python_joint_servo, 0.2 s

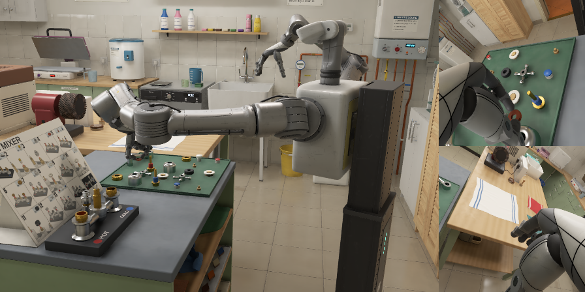R joints 27 98 16 111 -84 93 -150, 446 -401 1238, 0 0 -100, 100 0 0, 104, tips 9 -10 133, 25 112 135, 7 113 135, -11 113 131. L joints 72 56 -59 79 122 -87 -77, 662 245 976, 1 0 -100, 41 91 0, 7, tips 17 -34 122, 19 -66 124, 7 -48 70, -11 -45 62. Torso joints 695. Base. Camera -352 1361 1464, 49 -82 -28, -86 -52 2
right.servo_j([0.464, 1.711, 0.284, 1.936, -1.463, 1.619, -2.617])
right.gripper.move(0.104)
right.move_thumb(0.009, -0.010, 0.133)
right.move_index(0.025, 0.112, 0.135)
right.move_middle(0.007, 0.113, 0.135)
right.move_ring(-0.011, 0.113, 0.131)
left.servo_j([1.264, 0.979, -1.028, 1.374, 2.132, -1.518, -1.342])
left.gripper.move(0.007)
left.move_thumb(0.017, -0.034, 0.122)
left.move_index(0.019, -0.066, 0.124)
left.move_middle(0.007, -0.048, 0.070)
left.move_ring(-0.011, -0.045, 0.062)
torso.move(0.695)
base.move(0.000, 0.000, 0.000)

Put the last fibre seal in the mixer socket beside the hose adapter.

right.servo_j([0.457, 1.704, 0.292, 1.941, -1.470, 1.622, -2.615])
left.servo_j([1.230, 1.067, -1.021, 1.394, 2.177, -1.589, -1.448])
left.gripper.move(0.000)
left.move_thumb(0.017, -0.040, 0.121)
left.move_index(0.019, -0.062, 0.122)
torso.move(0.698)
